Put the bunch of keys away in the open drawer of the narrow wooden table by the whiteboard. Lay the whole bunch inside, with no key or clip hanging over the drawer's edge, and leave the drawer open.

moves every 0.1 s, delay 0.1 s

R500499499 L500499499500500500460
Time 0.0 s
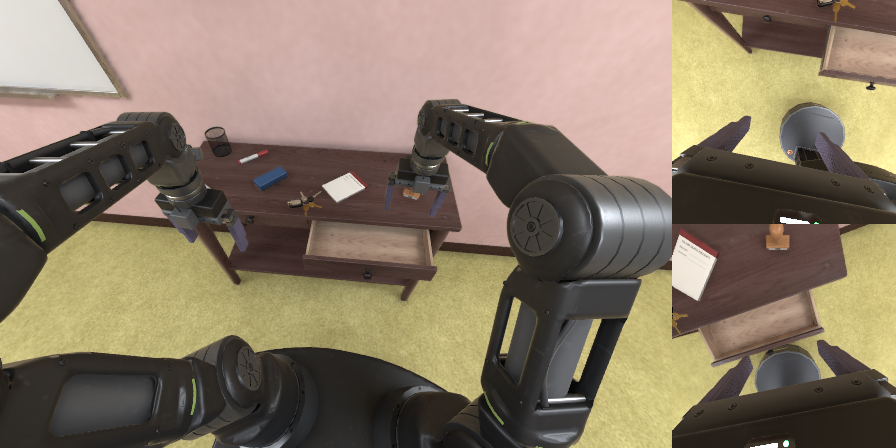C553 R547644367500600500598500481110e554554286 L432630332500600500598500481110e436544249

L502502504500502500460
L505507512501505499460
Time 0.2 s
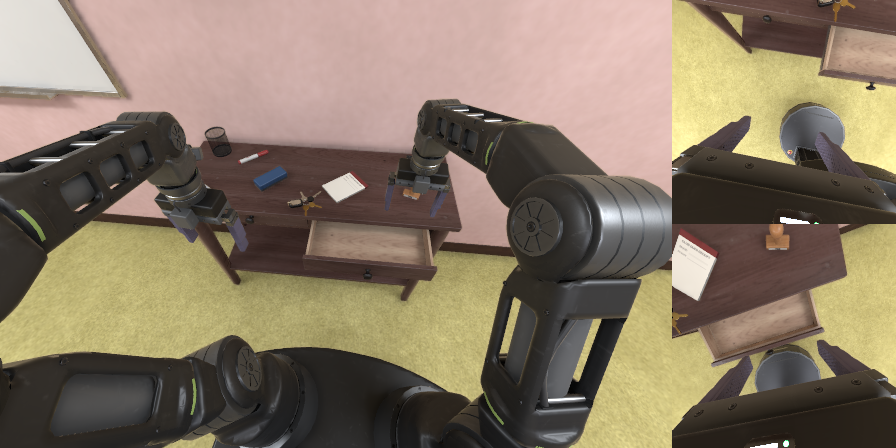C553 R547644367500600500598500481110e554554286 L432630332500600500598500481110e436544249

L508513523502510498500
L510518533503514498460
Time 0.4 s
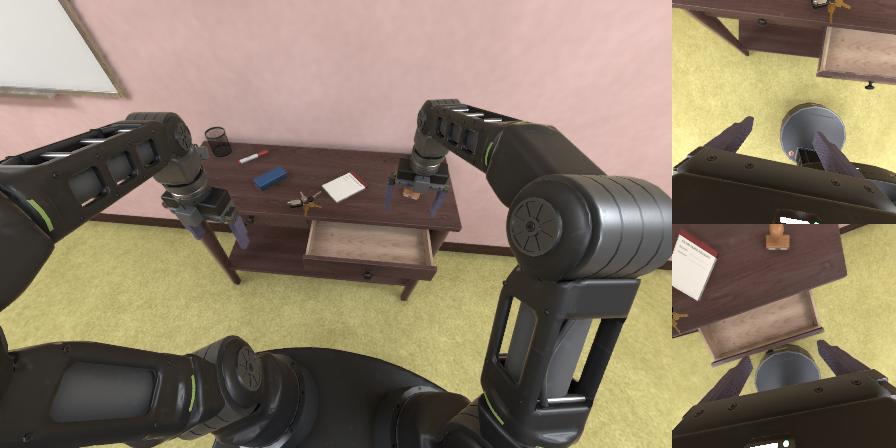C553 R547644368500600500598500481110e554554286 L433632336501600500597499475097e434544252

L512521539504516498460
L513522541504516497500
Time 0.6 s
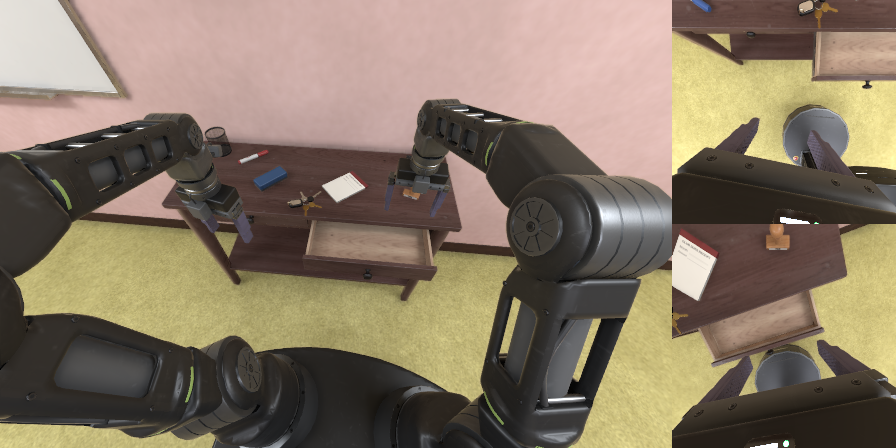C553 R547644368500600500598500481110e554554286 L435637344503600502593498464079e432544259

L513522541504516497500
L513522541504517497500
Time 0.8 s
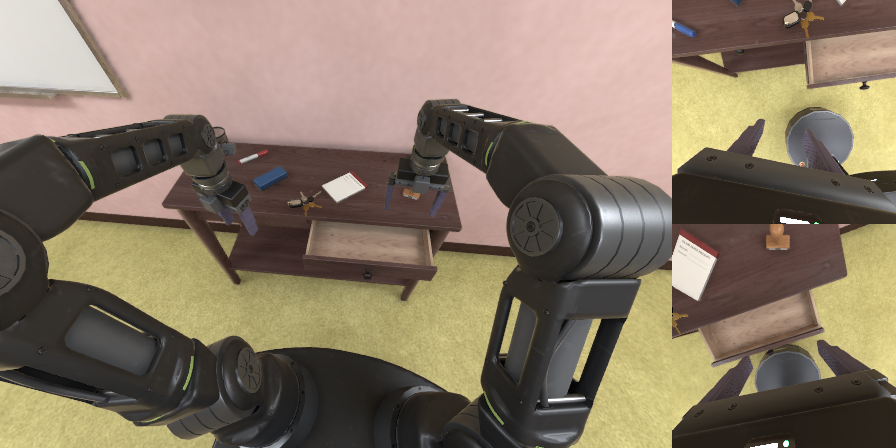C553 R547644367500600500598500481110e554554286 L438642353506600504588497453061e429545269

L514522541504517497500
L514523541504517497500
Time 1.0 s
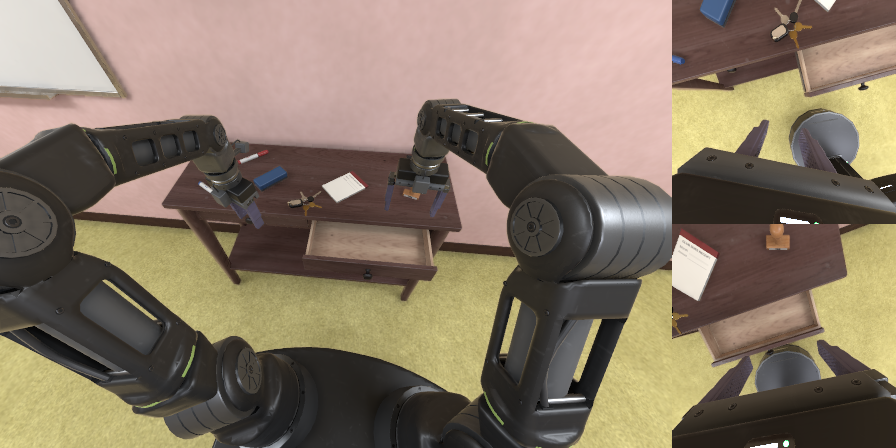C553 R547644367500600500598500481110e554554286 L441647363509600505581496441052e427548278

L513522540504517497500
L513522541504517497500
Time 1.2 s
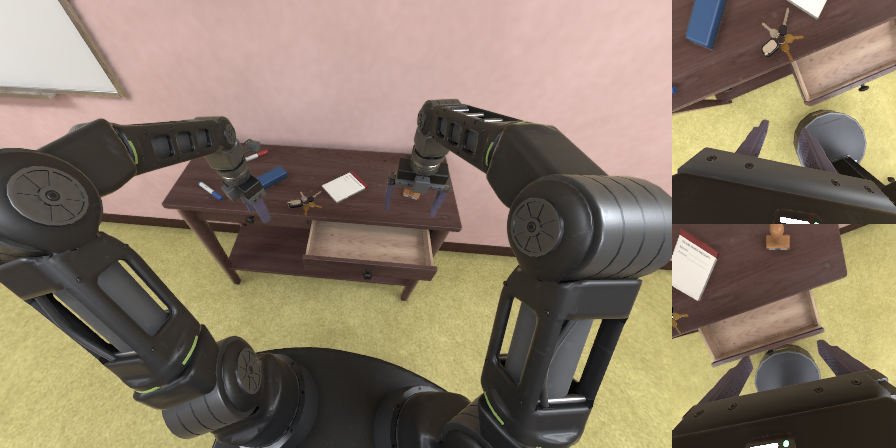C553 R547644367500600500598500481110e554554285 L444653372512599505572495431052e425551288

L513522541504516497500
L514522541505516497500
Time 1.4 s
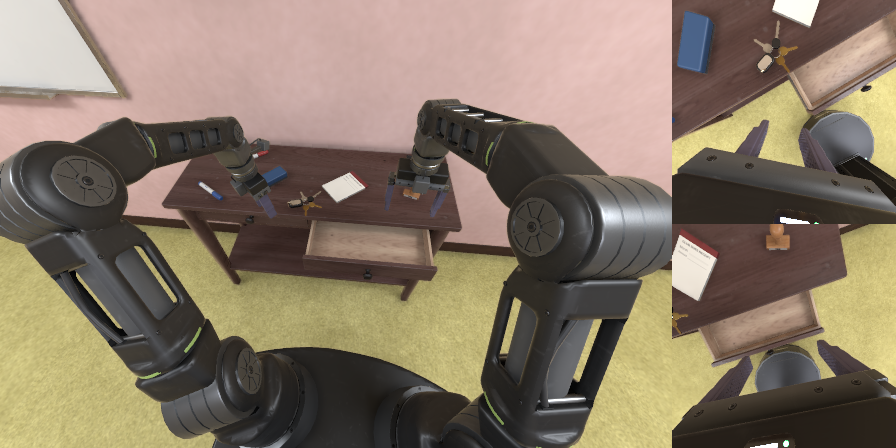C553 R547644367500600500598500481110e554554285 L447658381515599506563495422052e424556297

L514521541505517497500
L513521541504517497500
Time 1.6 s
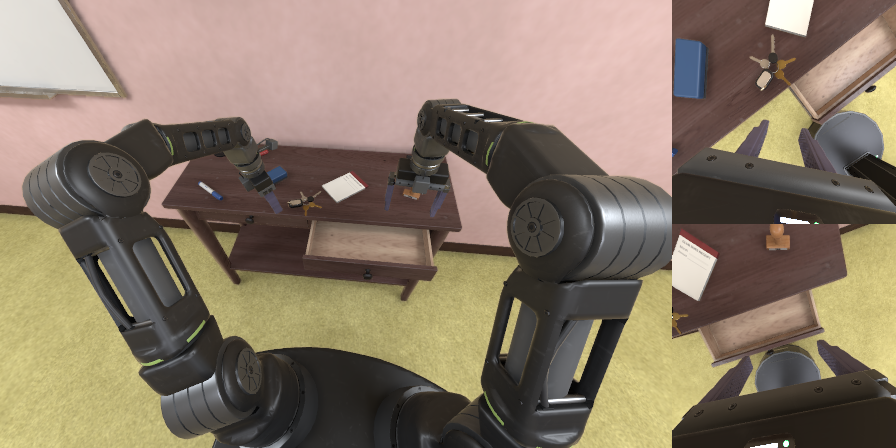C553 R547644367500600500598500481110e554554285 L450663390518598507552496415052e424562306

L513521540504516497500
L513521539504516497500
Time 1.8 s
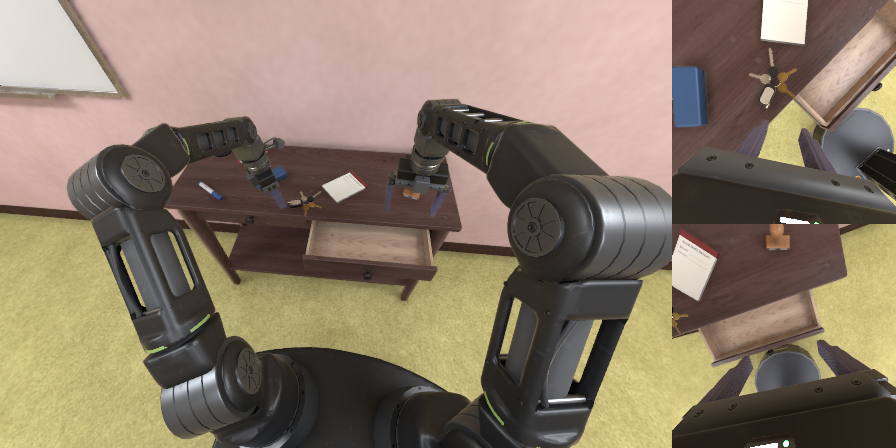C553 R547644367500600500598500481110e554554285 L453668399521598506541497409052e424570315

L511517532504514498500
L508512523503509499500
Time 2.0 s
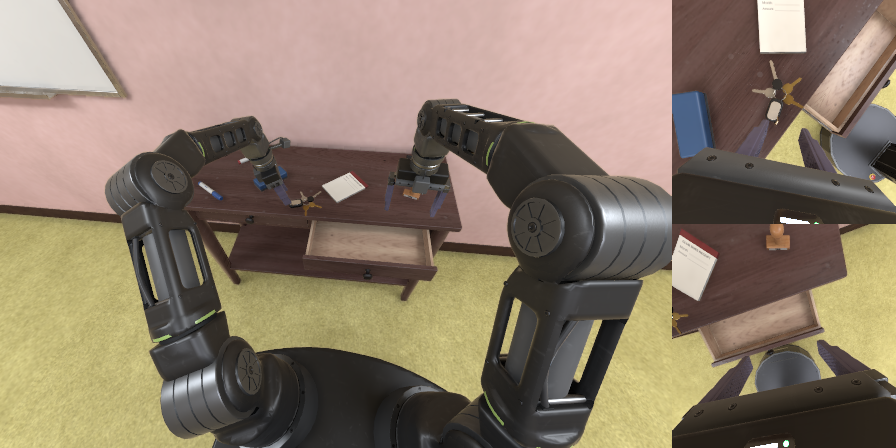C553 R547644367500600500598500481110e554554285 L455673407524597505529498404052e426579322

L505506513502505499500
hold
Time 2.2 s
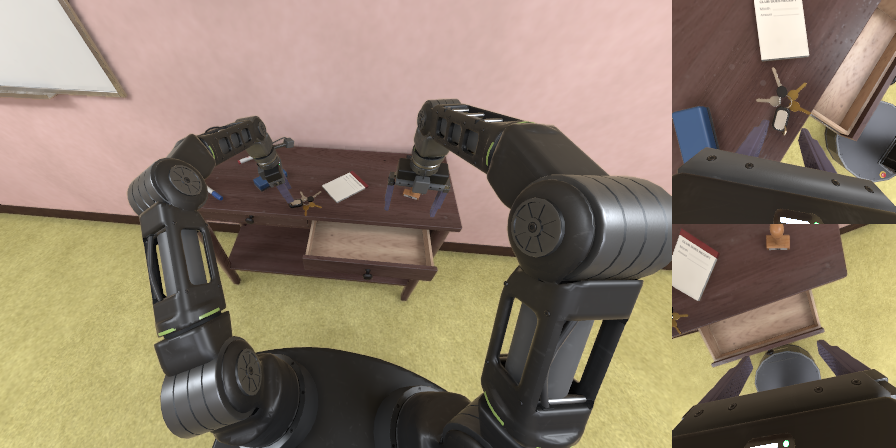C553 R547644367500600500598500481110e554554285 L457676412525597505524499403052e428585327

hold
hold
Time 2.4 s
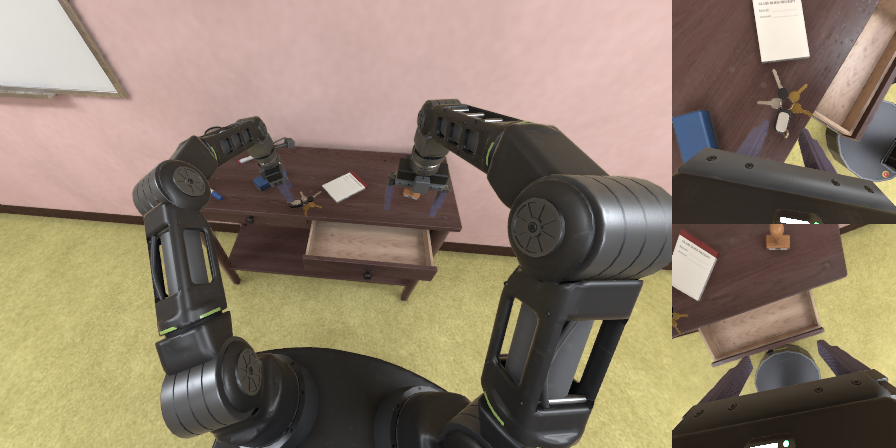C553 R547644367500600500598500481110e554554285 L457676412525597505523499403052e428587328

hold
hold
L500497499
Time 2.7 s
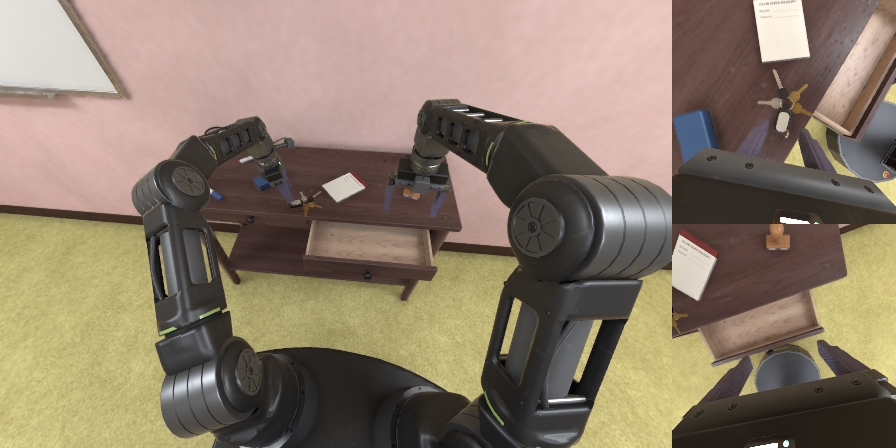C553 R547644367500600500598500481110e554554285 L457676412525597506523500403052e428587327

hold
hold
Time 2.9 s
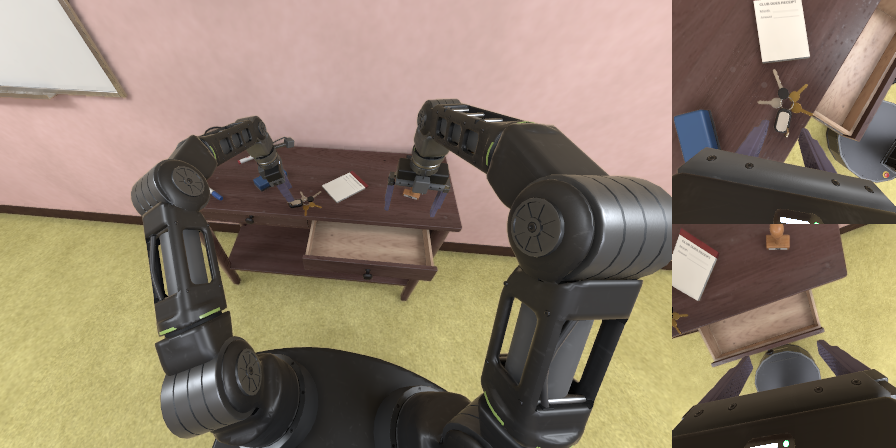C553 R547644367500600500598500481110e554554285 L457675412525597506523500403052e428587327

hold
L504510500500499500500
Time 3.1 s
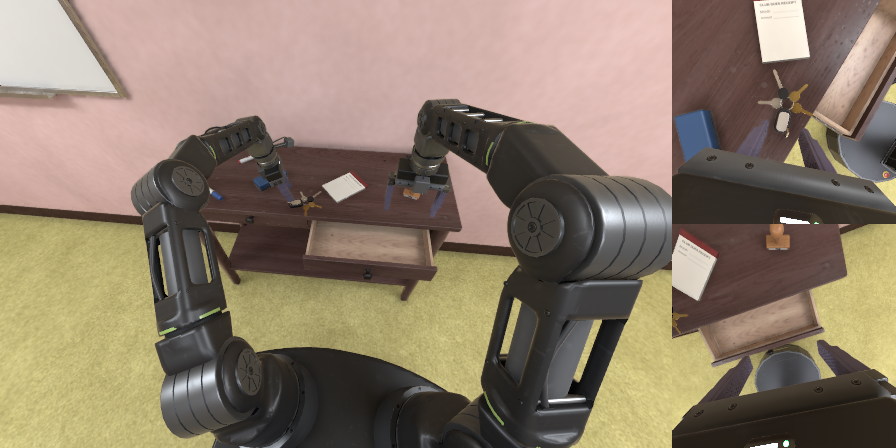C553 R547644367500600500598500481110e554554285 L457675412525597506523500403052e428587327

L507520501500497500500
L507524501500497500500
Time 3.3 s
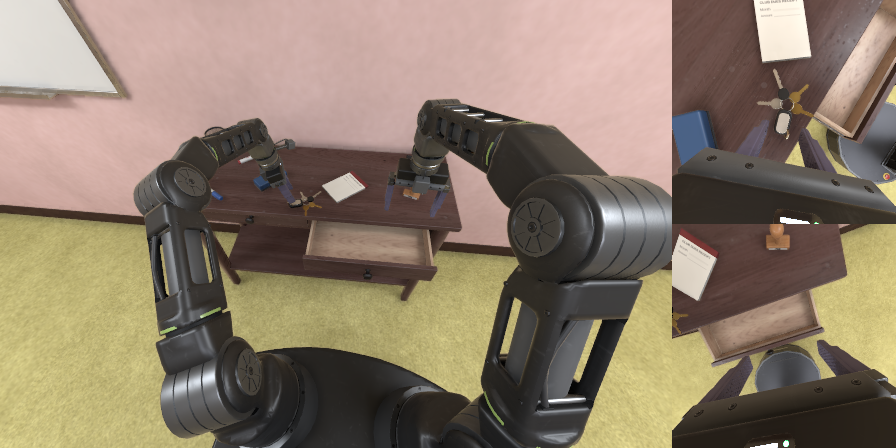C553 R547644367500600500598500481110e554554285 L458679413525597506524500403052e428587328

L507522501501498500500
L506518500
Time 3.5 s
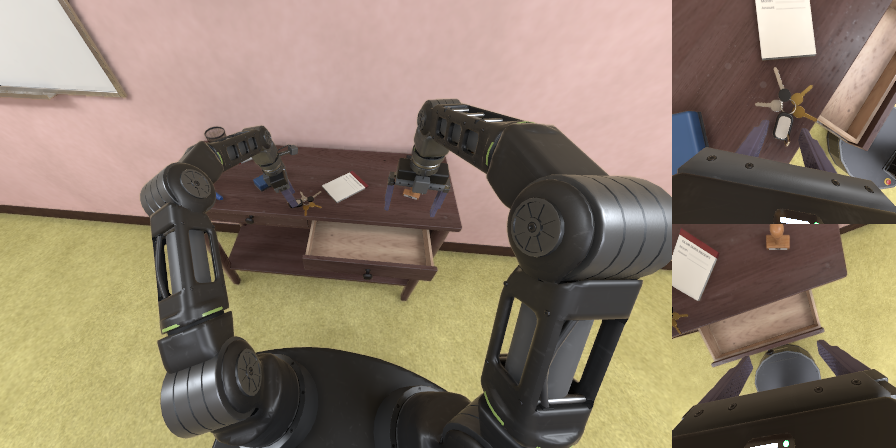C553 R547644367500600500598500481110e554554285 L459684413525597506526500404052e429590329

L504514500
L502508500
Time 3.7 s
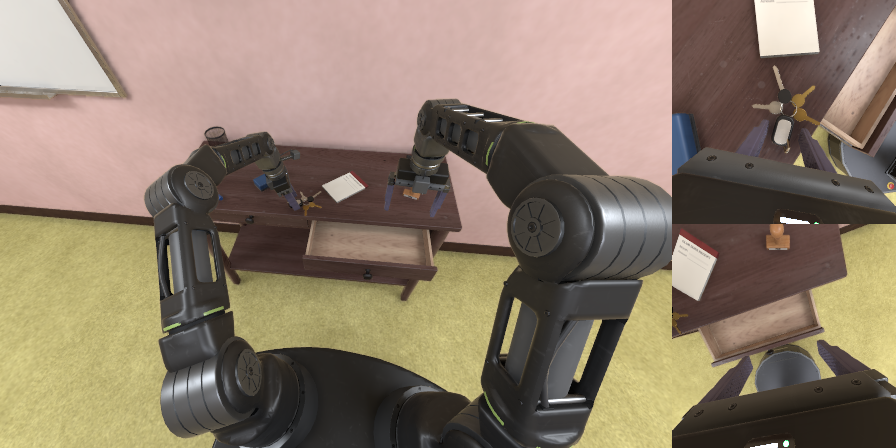C553 R547644367500600500598500481110e554554285 L460688413525596507527500404052e430592330

hold
hold
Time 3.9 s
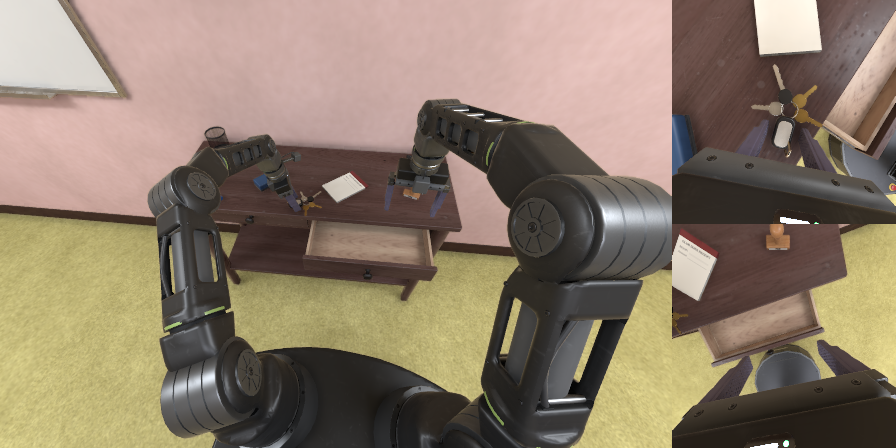C553 R547644367500600500598500481110e554554285 L461690414525596507527500404052e430593331

L500498499500500500460
L501498499500500500460
L501499499500500500460
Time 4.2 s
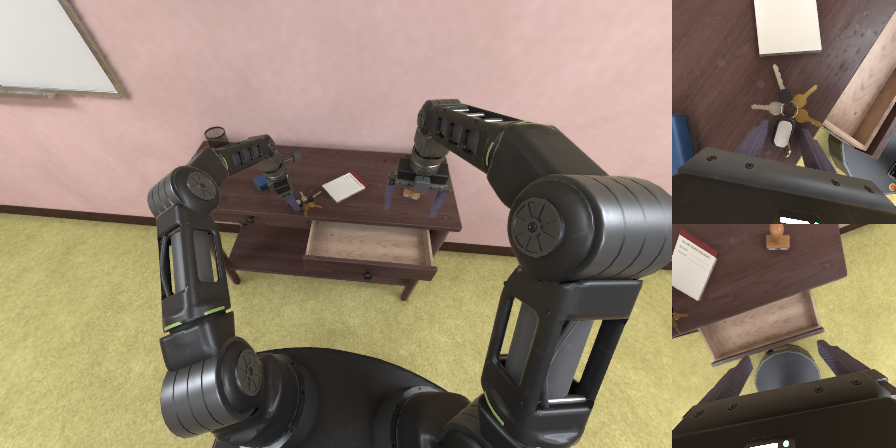C553 R547644367500600500598500481110e554554285 L461690414525596507527500404052e430593331

hold
L500499499500500501460
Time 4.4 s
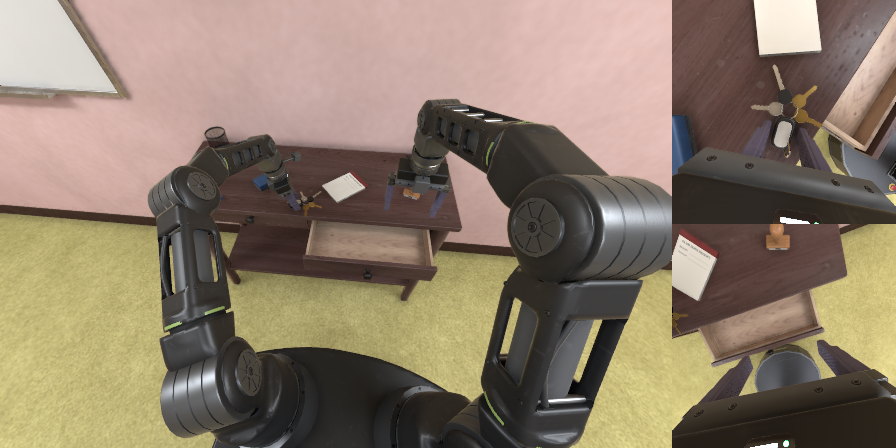C553 R547644367500600500598500481110e554554285 L461690414525596507527500404040e430593331

L500499499500500501465
L501499499500500500500
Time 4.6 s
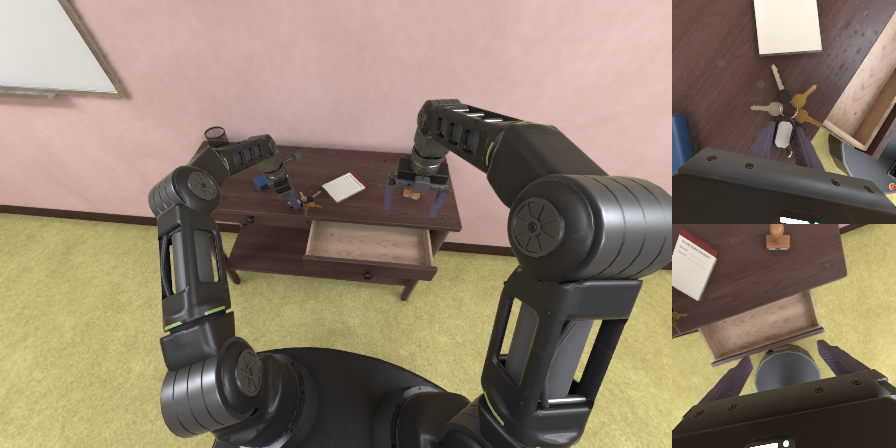C553 R547644367500600500598500481110e554554285 L461690414525597507527500404031e430593331

hold
hold
hold
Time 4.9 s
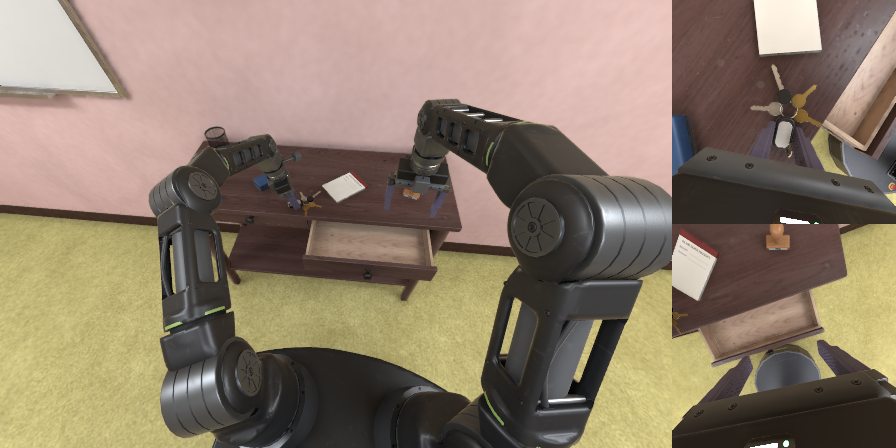C553 R547644367500600500598500481110e554554285 L461690414525597507527500404031e430593331

L502489497500498500500
L504477494499495501500
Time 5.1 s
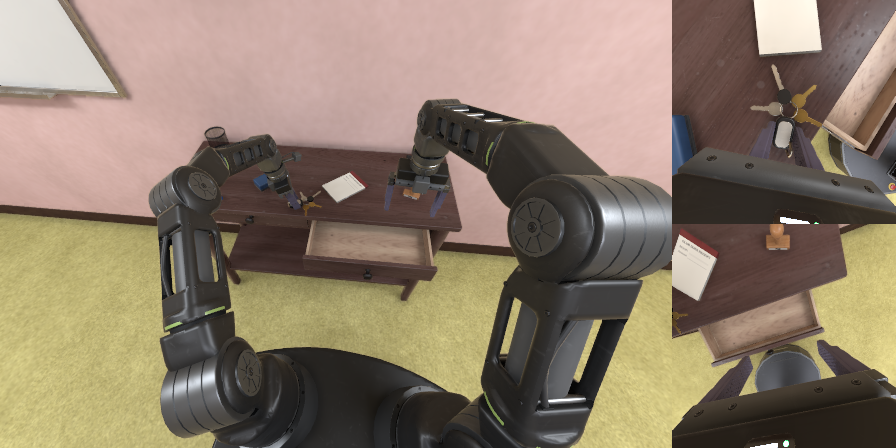C553 R547644367500600500598500481110e554554285 L461689413525597507527500404031e430593331

L508464490499492502500e501476490
L512458486498489502500
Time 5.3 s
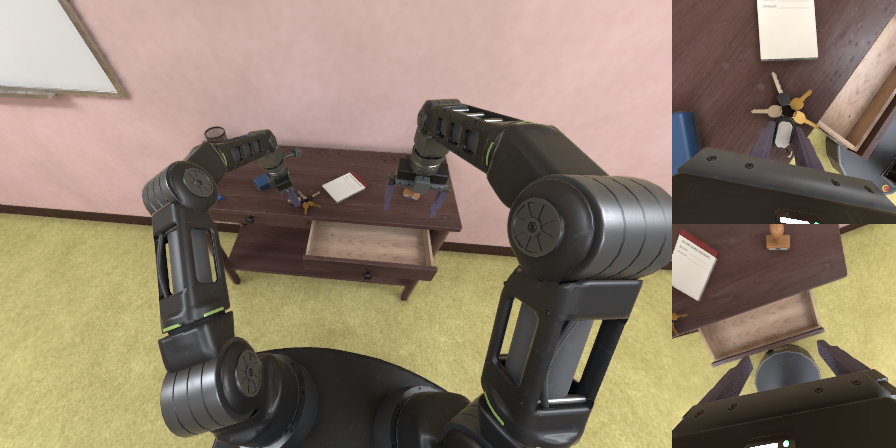C553 R547644367500600500598500481110e554554285 L462683412523597507532499405031e430589329

L518464479498486503500
L525477472497485503500
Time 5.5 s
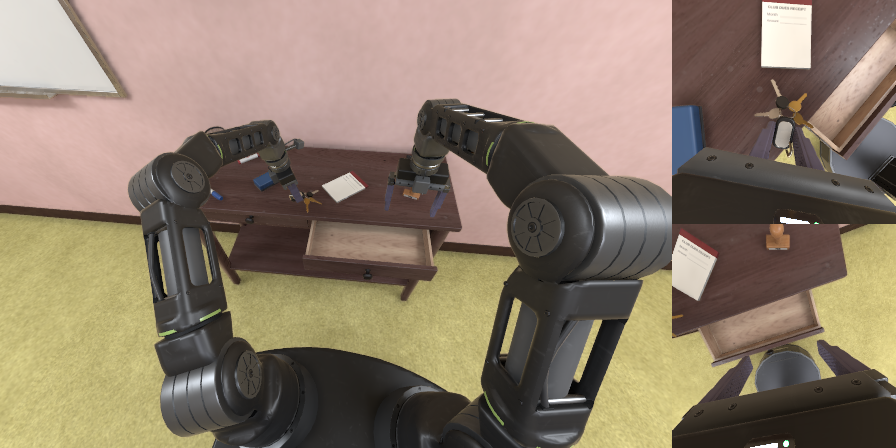C553 R547644367500600500598500481110e554554285 L465674409521597509541499409031e431582326

L529489467497484503500
L531496465497483503500
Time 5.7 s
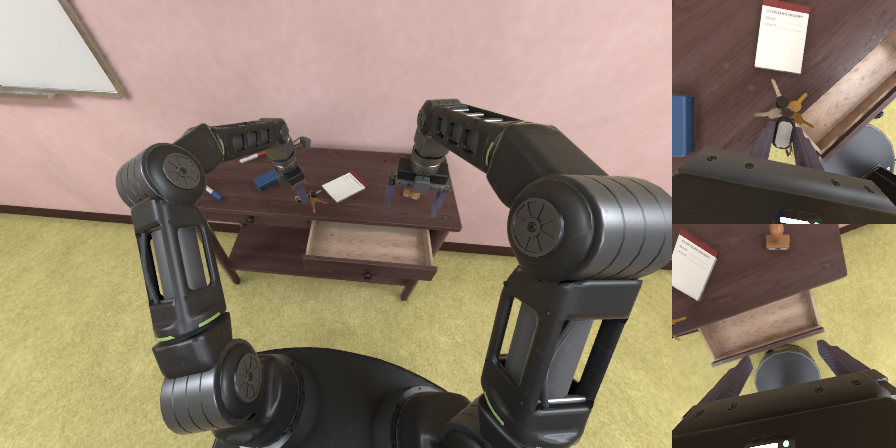C553 R547644367500600500598500481110e554554285 L471670402517598509552499414031e433574322

L532499464497482503500
L532500464496482503500
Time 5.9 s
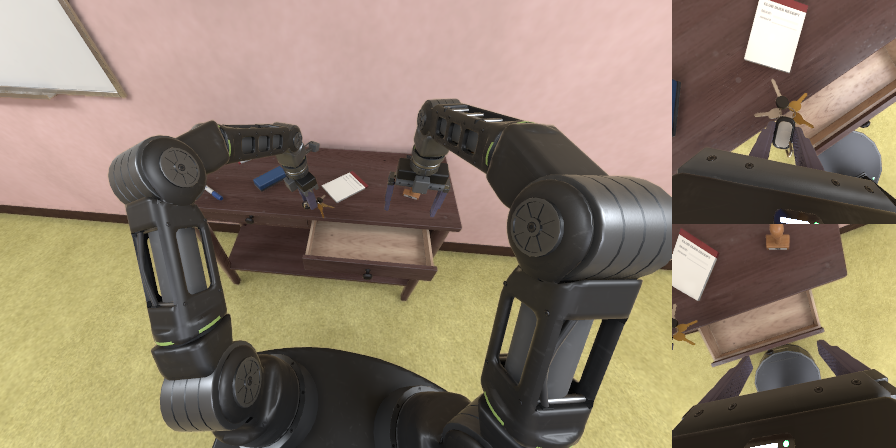C553 R547644367500600500598500481110e554554285 L478670394514599509563498422031e436569318

L532500464496483503500
L532500464497483503500
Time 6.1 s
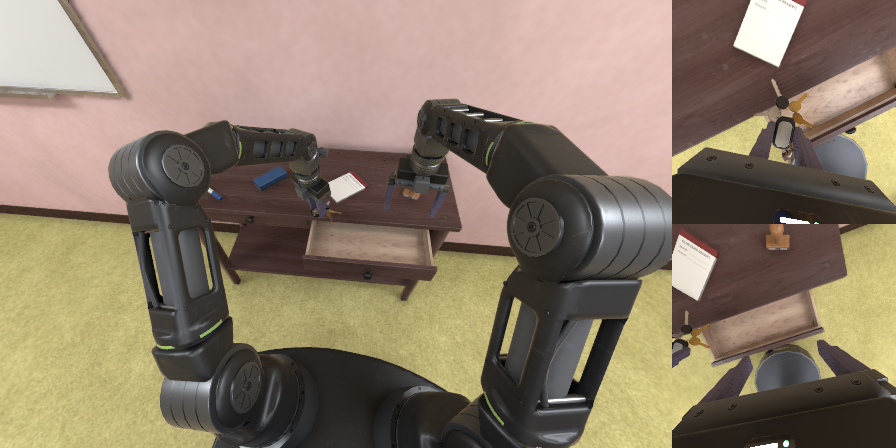C553 R547644367500600500598500481110e554554285 L485670387510599508573498432031e440565316

L531500464497483504500
L529500466497484503500
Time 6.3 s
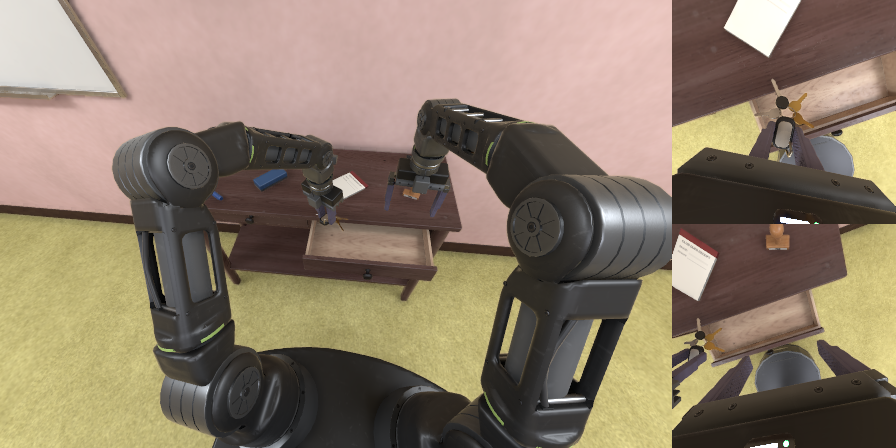C553 R547644367500600500598500481110e554554285 L492670379507600507581499442031e444562313

L522499473498487502500
L515499482498492501500
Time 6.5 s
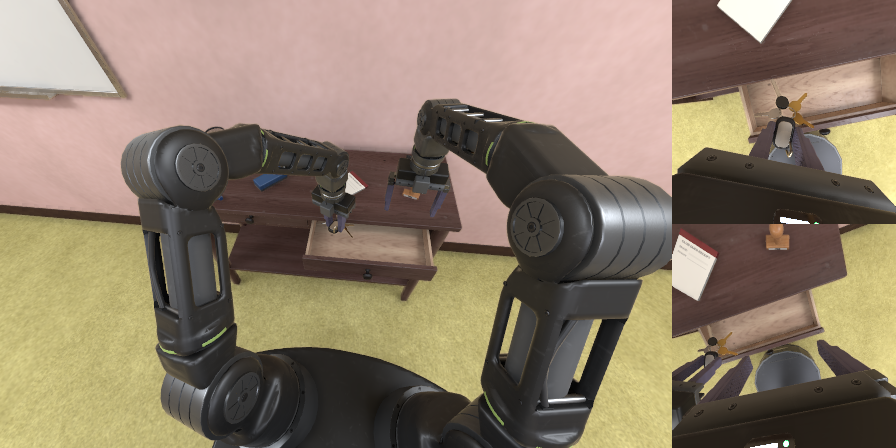C553 R547644367500600500598500481110e553554285 L498671372503600506588500452031e449560312

L507499491499496501500
hold
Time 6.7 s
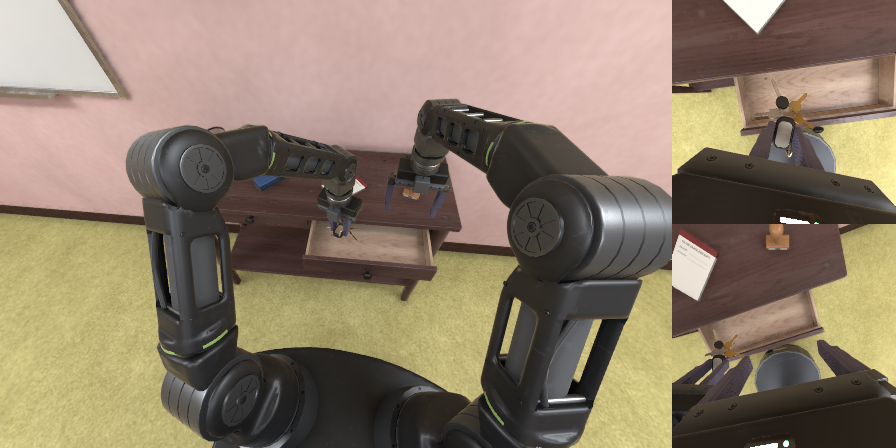C553 R547644367500600500598500481110e553554285 L501671369502600505590500456031e451559311

L500499499
hold
L500501499
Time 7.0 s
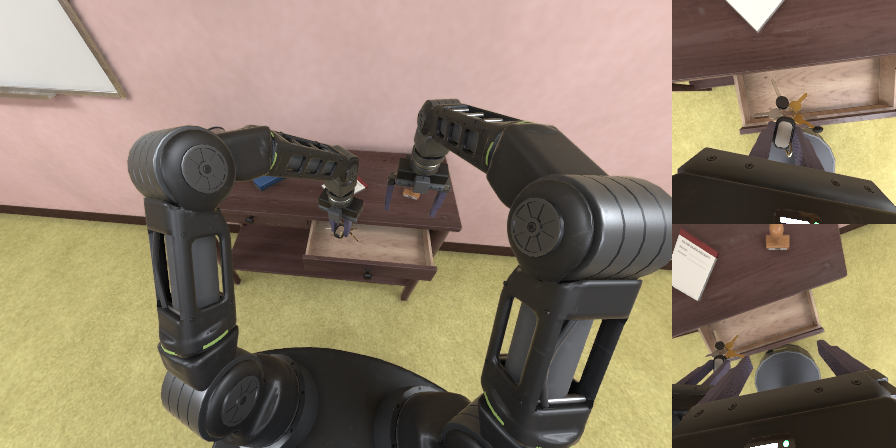C553 R547644367500600500598500481110e554554285 L501671369502600505590501457031e452559311

L500509499
L500518500
